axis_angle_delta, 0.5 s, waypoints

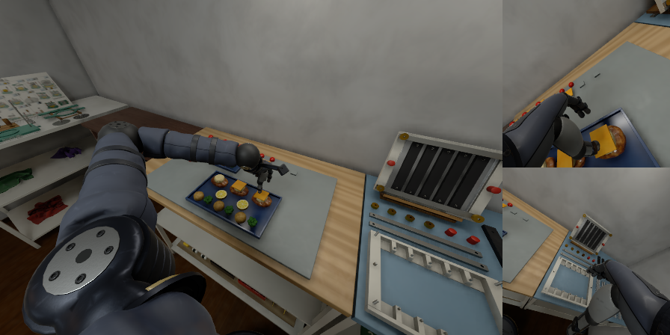R 333 -153 370, 0 0 -100, 100 0 0, 96, tips 15 -12 123, 21 106 124, 4 106 125, -13 107 122, -28 104 102. L 505 329 90, 0 0 -100, -97 -26 0, 53, tips 15 -12 125, 24 -80 126, 6 -80 125, -10 -41 63, -21 -39 58. Base. Camera 114 56 563, 59 50 -63, 65 -76 0

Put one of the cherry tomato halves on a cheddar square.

right position: 0.1 0.0 0.0
left position: 16.7 8.5 -1.4; rotation: 0.00 0.00 1.00 18.5; gripper: 5.2; thumb: 0.0 -0.1 0.0; index: 0.0 0.0 0.0; middle: 0.0 0.0 0.0; ring: 0.0 0.1 0.2; little: 0.0 0.0 0.1
base: 0.0 0.0 0.0
